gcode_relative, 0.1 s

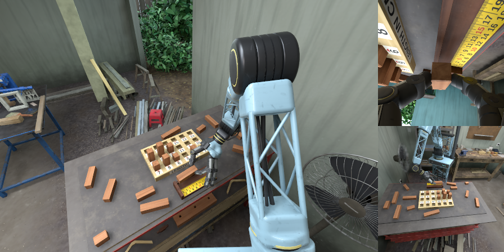R 534 161 107, -35 61 -71, -81 -58 -10, 25, tips 0 -25 175, 30 108 169, 0 23 177, -30 108 169. Base. Camera 25 202 822, 76 -1 -65, -2 -100 0

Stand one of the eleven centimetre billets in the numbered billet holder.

G91 G1 X15.0 Y9.7 Z28.3 A3.4 B-6.8 C7.6 S10.0
M100 (thumb) 0.0 -0.9 1.0
M100 (index) 0.0 -2.6 1.6
M100 (ring) 0.0 -2.4 1.4
